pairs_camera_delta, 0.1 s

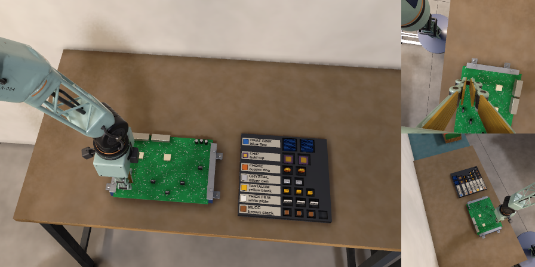R -226 147 1373, 1 49 87, 8 -87 49, 11. Base. Camera 2223, -1 -49 -87

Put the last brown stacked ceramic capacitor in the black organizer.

position x=+47 y=+3 z=-8 rotation rx=-0.1 ry=-0.1 rz=+0.2 grip=-11 | base forward=+0 left=+0 turn_left=+0.0
